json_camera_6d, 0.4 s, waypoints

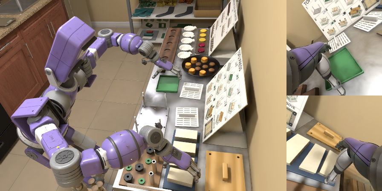R 148 294 974, 10 75 65, 94 15 -31, 96, tips 15 -18 120, 21 111 121, 4 112 122, -12 112 119. L 138 -98 1459, 12 75 65, -97 -4 24, 96, tips 15 32 111, 21 -125 111, 4 -126 112, -13 -127 108. Base. Camera 936, -10 -75 -65
{"right": {"position": [0.148, 0.294, 0.974], "rotation": [0.334, -0.642, 0.690, 0.937, 0.152, -0.313], "gripper": 0.096, "thumb": [0.015, -0.018, 0.120], "index": [0.021, 0.111, 0.121], "middle": [0.004, 0.112, 0.122], "ring": [-0.012, 0.112, 0.119]}, "left": {"position": [0.138, -0.098, 1.459], "rotation": [-0.206, 0.660, -0.722, -0.971, -0.045, 0.236], "gripper": 0.096, "thumb": [0.015, 0.032, 0.111], "index": [0.021, -0.125, 0.111], "middle": [0.004, -0.126, 0.112], "ring": [-0.013, -0.127, 0.108]}, "base": [0.000, 0.000, 0.000]}

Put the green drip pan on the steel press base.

{"right": {"position": [0.148, 0.294, 0.974], "rotation": [0.334, -0.642, 0.690, 0.937, 0.152, -0.313], "gripper": 0.096, "thumb": [0.015, -0.018, 0.120], "index": [0.021, 0.111, 0.121], "middle": [0.004, 0.112, 0.122], "ring": [-0.013, 0.112, 0.119]}, "left": {"position": [0.141, -0.077, 1.478], "rotation": [-0.215, 0.654, -0.725, -0.968, -0.047, 0.246], "gripper": 0.096, "thumb": [0.015, 0.031, 0.112], "index": [0.021, -0.124, 0.112], "middle": [0.004, -0.125, 0.113], "ring": [-0.013, -0.125, 0.110]}, "base": [0.000, 0.000, 0.000]}
